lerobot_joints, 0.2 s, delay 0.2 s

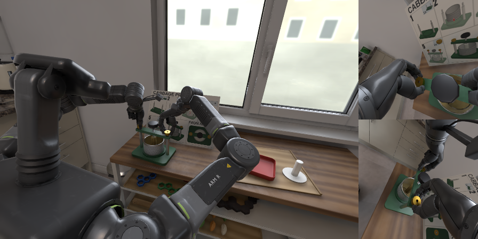R joints 112 28 -72 79 108 -78 -28, 585 -46 154, 0 1 -100, 16 99 1, 21, tips 14 28 124, 24 65 126, 6 64 125, -10 43 56, -22 42 51. L joints 128 24 -92 95 74 -106 104, 587 109 153, 0 0 -100, -78 -62 0, 22, tips 15 -27 124, 24 -64 126, 6 -65 125, -10 -43 56, -22 -41 51. Torso joints 111. Base. Camera -25 -341 539, 84 33 -43, 38 -93 3
{"right_j1.pos": 111.6, "right_j2.pos": 28.3, "right_j3.pos": -71.8, "right_j4.pos": 78.7, "right_j5.pos": 108.4, "right_j6.pos": -77.8, "right_j7.pos": -28.0, "right_grip.pos": 22, "right_thumb_x.pos": 14.4, "right_thumb_y.pos": 28.4, "right_thumb_z.pos": 123.8, "right_index_x.pos": 23.6, "right_index_y.pos": 65.1, "right_index_z.pos": 125.8, "right_middle_x.pos": 5.6, "right_middle_y.pos": 63.6, "right_middle_z.pos": 124.7, "right_ring_x.pos": -10.2, "right_ring_y.pos": 43.0, "right_ring_z.pos": 55.9, "right_little_x.pos": -22.0, "right_little_y.pos": 41.8, "right_little_z.pos": 51.2, "left_j1.pos": 127.6, "left_j2.pos": 23.6, "left_j3.pos": -92.1, "left_j4.pos": 94.9, "left_j5.pos": 73.6, "left_j6.pos": -105.8, "left_j7.pos": 103.7, "left_grip.pos": 23, "left_thumb_x.pos": 15.3, "left_thumb_y.pos": -27.4, "left_thumb_z.pos": 124.1, "left_index_x.pos": 23.6, "left_index_y.pos": -63.6, "left_index_z.pos": 125.6, "left_middle_x.pos": 6.0, "left_middle_y.pos": -65.1, "left_middle_z.pos": 125.1, "left_ring_x.pos": -10.3, "left_ring_y.pos": -42.7, "left_ring_z.pos": 56.3, "left_little_x.pos": -22.1, "left_little_y.pos": -41.4, "left_little_z.pos": 51.1, "t1.pos": 110.9, "forward.pos": 0.0, "left.pos": 0.0, "turn_left.pos": 0.0}

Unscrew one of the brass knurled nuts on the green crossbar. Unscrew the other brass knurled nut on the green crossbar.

{"right_j1.pos": 116.2, "right_j2.pos": 32.4, "right_j3.pos": -78.0, "right_j4.pos": 91.8, "right_j5.pos": 92.7, "right_j6.pos": -70.4, "right_j7.pos": 10.0, "right_grip.pos": 27, "right_thumb_x.pos": 14.1, "right_thumb_y.pos": 25.0, "right_thumb_z.pos": 124.2, "right_index_x.pos": 23.7, "right_index_y.pos": 67.2, "right_index_z.pos": 125.9, "right_middle_x.pos": 5.6, "right_middle_y.pos": 66.8, "right_middle_z.pos": 125.2, "right_ring_x.pos": -10.2, "right_ring_y.pos": 42.0, "right_ring_z.pos": 55.9, "right_little_x.pos": -21.5, "right_little_y.pos": 41.4, "right_little_z.pos": 51.6, "left_j1.pos": 128.2, "left_j2.pos": 32.6, "left_j3.pos": -92.1, "left_j4.pos": 102.3, "left_j5.pos": 73.4, "left_j6.pos": -88.4, "left_j7.pos": 78.6, "left_grip.pos": 28, "left_thumb_x.pos": 15.7, "left_thumb_y.pos": -24.5, "left_thumb_z.pos": 124.3, "left_index_x.pos": 23.8, "left_index_y.pos": -65.9, "left_index_z.pos": 125.7, "left_middle_x.pos": 6.0, "left_middle_y.pos": -67.3, "left_middle_z.pos": 125.3, "left_ring_x.pos": -10.7, "left_ring_y.pos": -42.2, "left_ring_z.pos": 56.8, "left_little_x.pos": -21.1, "left_little_y.pos": -40.7, "left_little_z.pos": 51.5, "t1.pos": 110.8, "forward.pos": 0.1, "left.pos": 0.1, "turn_left.pos": 0.0}
